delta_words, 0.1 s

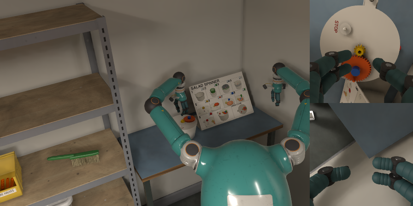R 644 999 1660, 0 100 0, 15 0 99, 28, tips 0 -23 130, 12 23 131, -12 22 130. L 54 988 1650, -2 100 -1, -57 0 82, 31, tips 0 26 146, 12 -22 147, -12 -22 147. Base. Camera 1170, -5 48 88, 99 11 0

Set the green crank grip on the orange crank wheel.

R right 0 open 1t500500500i500500500m500499500 L left 58 down 5 ccw 18 close 1t500498500i500500500m500500500 B500500500
